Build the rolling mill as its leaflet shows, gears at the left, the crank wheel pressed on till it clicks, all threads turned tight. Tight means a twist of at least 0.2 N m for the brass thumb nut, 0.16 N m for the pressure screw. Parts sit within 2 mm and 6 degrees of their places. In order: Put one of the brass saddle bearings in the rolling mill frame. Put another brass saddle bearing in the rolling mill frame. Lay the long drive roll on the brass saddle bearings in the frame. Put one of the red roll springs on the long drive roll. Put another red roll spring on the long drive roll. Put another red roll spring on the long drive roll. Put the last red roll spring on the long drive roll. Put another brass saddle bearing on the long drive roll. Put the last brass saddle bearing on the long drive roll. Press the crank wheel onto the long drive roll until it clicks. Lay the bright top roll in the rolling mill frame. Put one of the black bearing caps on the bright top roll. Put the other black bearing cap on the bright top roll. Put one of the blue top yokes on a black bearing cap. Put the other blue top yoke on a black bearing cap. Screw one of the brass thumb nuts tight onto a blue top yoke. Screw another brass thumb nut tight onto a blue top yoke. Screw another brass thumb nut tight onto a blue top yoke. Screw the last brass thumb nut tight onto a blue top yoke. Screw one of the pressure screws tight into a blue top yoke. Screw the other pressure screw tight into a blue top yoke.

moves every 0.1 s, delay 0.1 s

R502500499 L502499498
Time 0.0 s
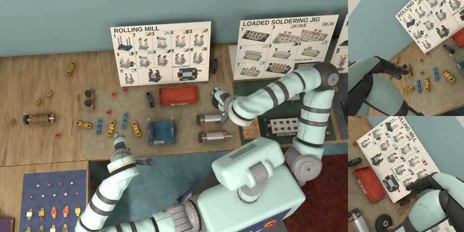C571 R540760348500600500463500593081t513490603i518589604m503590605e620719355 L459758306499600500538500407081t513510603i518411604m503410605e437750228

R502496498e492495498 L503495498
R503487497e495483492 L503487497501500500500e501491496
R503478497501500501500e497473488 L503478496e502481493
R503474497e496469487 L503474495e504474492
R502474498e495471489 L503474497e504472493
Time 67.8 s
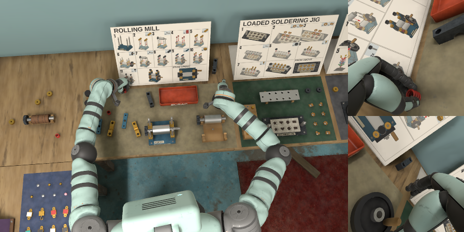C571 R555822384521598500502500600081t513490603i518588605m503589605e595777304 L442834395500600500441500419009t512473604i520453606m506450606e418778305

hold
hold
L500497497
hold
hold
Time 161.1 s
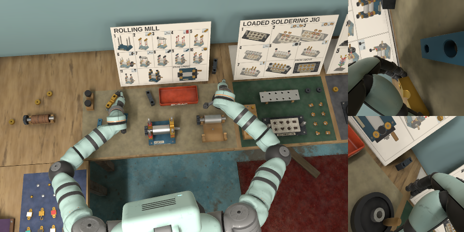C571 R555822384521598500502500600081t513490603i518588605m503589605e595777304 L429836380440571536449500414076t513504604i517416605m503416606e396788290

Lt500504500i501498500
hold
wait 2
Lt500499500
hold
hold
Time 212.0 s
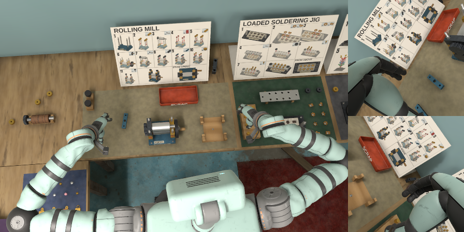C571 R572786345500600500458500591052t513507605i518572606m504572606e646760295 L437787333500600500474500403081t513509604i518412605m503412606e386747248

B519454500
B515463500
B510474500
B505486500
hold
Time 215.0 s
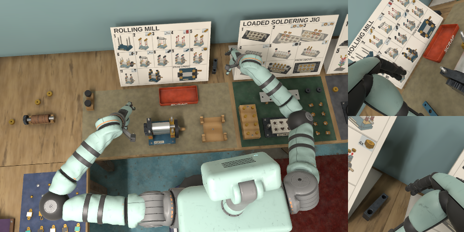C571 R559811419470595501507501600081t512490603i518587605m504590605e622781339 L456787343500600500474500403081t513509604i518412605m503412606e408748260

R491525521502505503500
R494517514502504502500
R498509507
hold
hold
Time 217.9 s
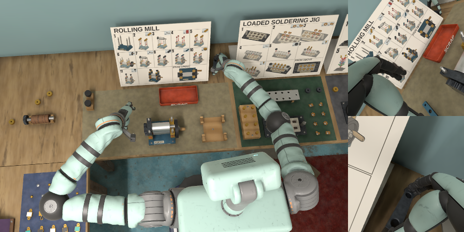C571 R550835427466594505514500599071t513498605i518581605m504581605e602786339 L456787343500600500474500403081t513509604i518412605m503412606e408748259

Rt500505501i500498501m500499501
Rt501516501i500490501m500495500
Rt501527500i499482501m500491500
Rt501529499i499481500m500489499
Rt501529498
Ri500481500
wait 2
R501485497
R501471494
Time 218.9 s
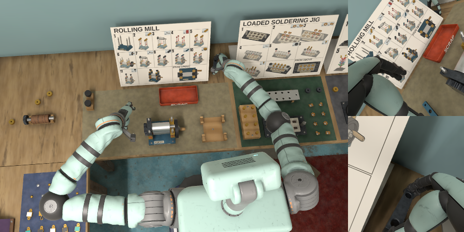C571 R550834427466594505514500599066t512500605i518579606m504579605e602786339 L456787343500600500474500403081t513509604i518412605m503412606e408748260

R502462486
R503459476500499500500
R504464467500498500500e528501495
R504474461e528504492
R504484454499498501500
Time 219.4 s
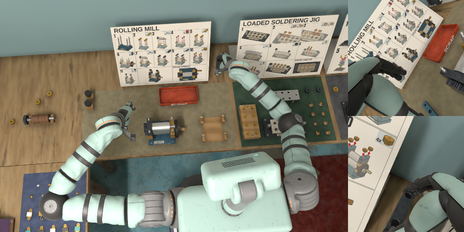C571 R551816415466594505513499599066t512500605i518579606m504579605e614787338 L456787343500600500474500403081t513509604i518412605m503412606e408748259

R504490449499497501500
R503494447499497500500
R501495447499497500500
R492493450499497500500t503529498
R481490454499497500500
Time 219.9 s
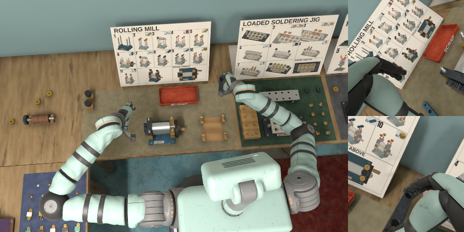C571 R552812388465594504509499600066t512500605i518579606m504579605e628794329 L456787343500600500474500403081t513509604i518412605m503412606e408748259

R469487461499496500500
R462485467499496500500
R459483470499496500500e467496513
R458483470499496500500e465494513
R459483471499496500500
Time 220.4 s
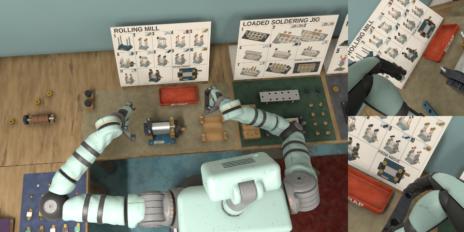C571 R533805369465594501503500600066t513500605i518579606m504579605e617796331 L456787343500600500474500403081t513509604i518412605m503412606e408748260

R460483471500496501500
R459483471500496501500
R459483472500496500500
R460485472500496501500e465476511
R463488473500496501500e473465515
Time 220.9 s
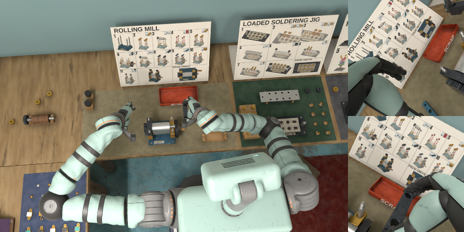C571 R510797353465594498495500600066t513500605i518579606m504579605e595792335 L456787343500600500474500403081t513509604i518412605m503412606e408748260

R472494479e478475508
R481500485500498501500
R491501492
hold
hold
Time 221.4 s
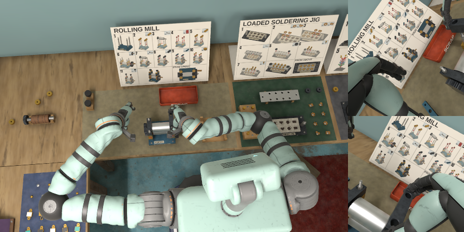C571 R498796345465593497492500600066t513500605i518579606m504579605e584783338 L456787343500600500474500403081t513509604i518412605m503412606e409747260

hold
hold
R503504499500500499500
R504510499500500498500
R503512499
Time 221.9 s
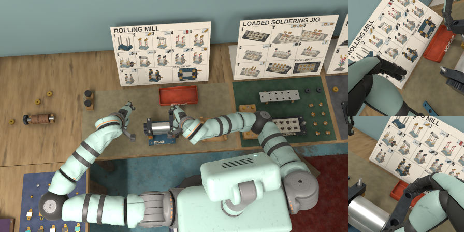C571 R499798345465594497491500600066t513500605i518579606m504579605e584783338 L456787343500600500474500403081t513509604i518412605m503412606e409747260

R502510499
R502507499
R502503499
hold
R500499500
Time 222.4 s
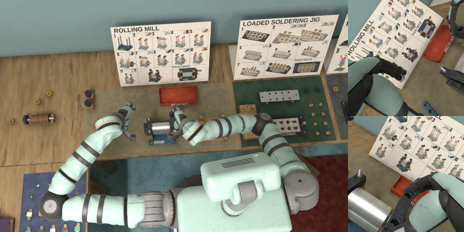C571 R499803345466594497492500600066t513500605i518579606m504579605e586786337 L456787343500600500474500403081t513509604i518412605m503412606e409747260

R500499499t501529498
R500499498
R501499498
R502500498
R502505499
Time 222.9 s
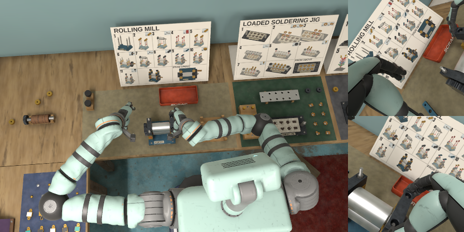C571 R499804345466594497492500600066t513500605i518579606m504579605e585786337 L456787343500600500474500403081t513509604i518412605m503412606e409747260

R502510499
R502512499
R501511499
R501505499
R502500499
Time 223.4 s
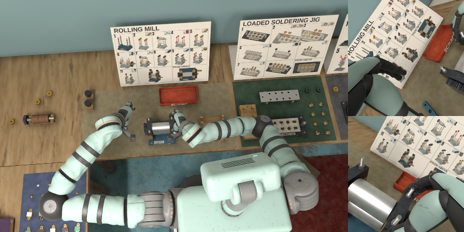C571 R499810345466594497492500600066t513500605i518579606m504579605e587789336 L456787343500600500474500403081t513509604i518412605m503412606e408747260

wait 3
R501498499t499516500i499490500m500494500
Rt500501500i500499500m500499500
Rt500499500i500501500m500501500
Rt500499500i500501500m500502500
Rt500499500i500502500m500502500
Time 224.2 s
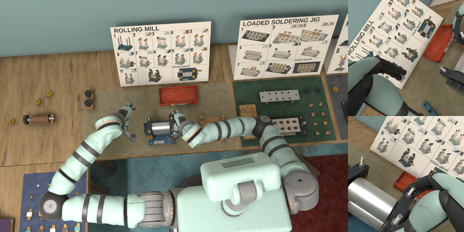C571 R499810345466594497492500600070t513498604i518580605m504580605e587789336 L456787343500600500474500403081t513509604i518412605m503412606e409747260

Rt500498500i500502500m500503500
Rt500493499i500507499m500507500
hold
hold
hold
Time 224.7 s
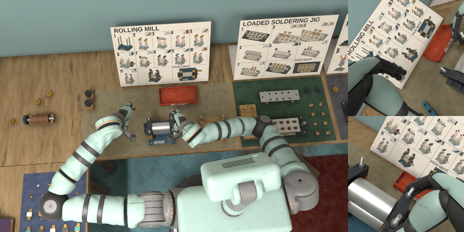C571 R499810345466594497492500600081t513491604i518588605m504588605e587789336 L456787343500600500474500403081t513509604i518412605m503412606e409747260

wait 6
Rt499500500
hold
hold
hold
R501482499 L499503501500506500500t500493501i500505501m500502500
R501467499 L498508503500511500500t500488501i500510501m500508500
R501467499e492483508 L497512504500515500500t500486501i500513501m500511500
R502473499 L495514505501517500500t499488500i500511500m500511500
R510483501500499499500 L495514505501518500500t499489500i500509500m500511500
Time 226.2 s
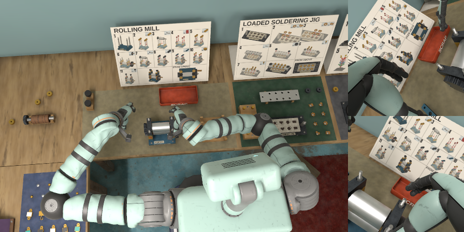C571 R499800345466594497491500600081t512490603i518588604m504588605e585785338 L455790344500600499460499408066t513499605i518422606m503418606e408753261

R520491502500498498500 L496514505500518500500t500495500i500509500m500512500
R534494502501497496500 L497515505500518501500t500495500i500503500m500507500
R545494504501495495500 L497515505500518501500i500503500m500505500
R550493505501494494500 L496514505500518500500t500497499i500502499m500501499
R553492505501494494500 L496514506501518500500t501489499i500508499m500504499
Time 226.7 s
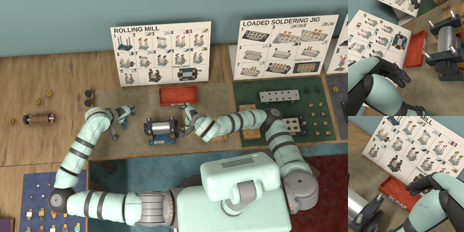C571 R513795346471596497487499599081t512490603i518588604m504588605e596782341 L452800348500600499431500428044t513489605i518432606m503432606e409765265

R553493505500494494500e548497497 L495514505501518501500t500498500i500503500m500502500
R554493505500494493500e548498493 L495514505500518501500t500501500i500499500
R554493505501494493500e548497489 L496514505500518500500i500497500
R554493505501495493500e548497485 L496515506500518500500
R554493505501495493500e547498481 L496514506500518501500
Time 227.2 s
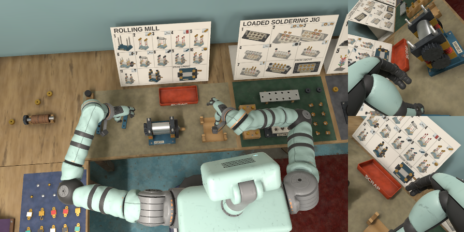C571 R542791350482598496475499597081t512490603i518588604m504588605e623780339 L449809351501600500410500456038t513485604i518435605m503435605e412774273

R554493505502494494500e547499477 L496514505501518501500t500501500
R554493505502494494500e545500473 L496514505501518500500
R554493505501494494500e541500469 L495514505500518500500
R553493505501494494500e537500467 L495514505500517501500
R550494505502495494500e531501467 L496513505501516501500
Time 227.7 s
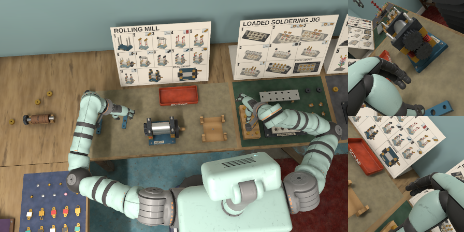C571 R571788353493600498464500593081t512490603i518588604m504588605e648780325 L446818355501600500401501490040t513487604i518434605m503435605e417780283

R540495504502496495500e522502474 L497509504501513501500
R529496502501497496500e513501482 L498506502500509501500
R515497501 L499503501500505501500
hold
R501499499 L500499499500500500500
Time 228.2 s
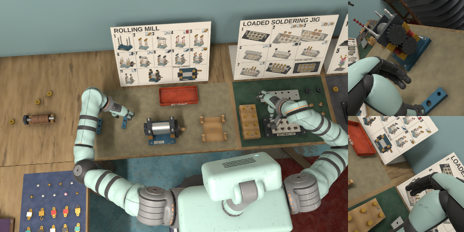C571 R590786356500600500458500591081t512490603i518588604m504588605e659781313 L444823357500600500401500511040t513487604i518434605m503435605e421781291

hold
L501500499
L500509499
L500518499500499500500
L500521499
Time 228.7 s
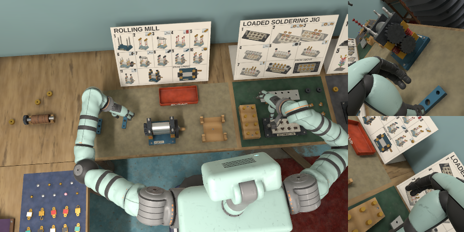C571 R590786356500600500458500591081t512490603i518588604m504588605e660780312 L444825357500600500401500512040t513487604i518434605m503435605e421782291

L499519499
L500516499
L501512499
L501506499
L500501499
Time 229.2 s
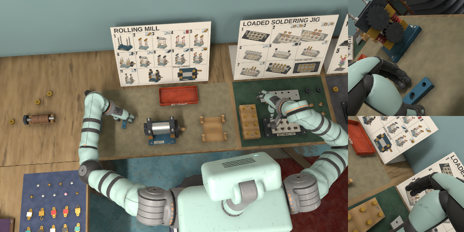C571 R590786356500600500458500591081t512490603i518588604m504588605e660780312 L444836357501600500401501511040t513487604i518434605m503435605e424788291

hold
Lt500497500i500503500m500503500
Lt500495500i500505500m500505500
Lm500505500
Lt500496500i500505500m500505500
Lt500496500i500505500m500505500
